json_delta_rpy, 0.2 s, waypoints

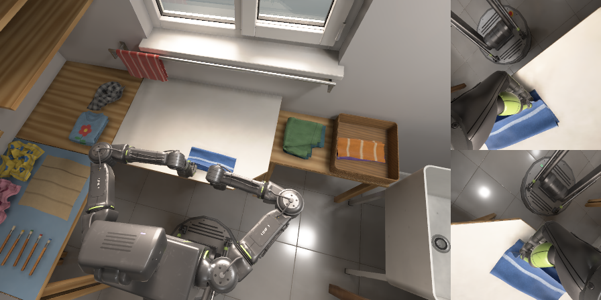R 426 -113 838, 72 1 -70, -70 1 -72, 0, tips 12 42 124, 18 49 125, 4 50 126, -13 47 122, -28 49 109. L 444 90 838, 71 1 -71, 71 0 71, 0, tips 13 -44 125, 21 -51 126, 4 -50 126, -13 -47 122, -28 -49 109. Base. Camera 143 -256 1887, 36 16 -92, 25 -97 -7

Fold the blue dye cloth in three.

{"right": {"position": {"x": -0.1, "y": -0.3, "z": 1.0}, "thumb": {"thumb_x": 5.0, "thumb_y": 17.0, "thumb_z": -7.0}, "index": {"index_x": 2.0, "index_y": -7.0, "index_z": -3.0}, "middle": {"middle_x": 0.0, "middle_y": -1.0, "middle_z": -2.0}, "ring": {"ring_x": 0.0, "ring_y": 5.0, "ring_z": 1.0}, "little": {"little_x": -1.0, "little_y": 5.0, "little_z": 1.0}}, "left": {"position": {"x": 0.0, "y": 0.1, "z": 0.1}, "thumb": {"thumb_x": 3.0, "thumb_y": -18.0, "thumb_z": -7.0}, "index": {"index_x": -1.0, "index_y": 10.0, "index_z": -4.0}, "middle": {"middle_x": 0.0, "middle_y": 2.0, "middle_z": -2.0}, "ring": {"ring_x": 0.0, "ring_y": -6.0, "ring_z": 0.0}, "little": {"little_x": -1.0, "little_y": -5.0, "little_z": 1.0}}}
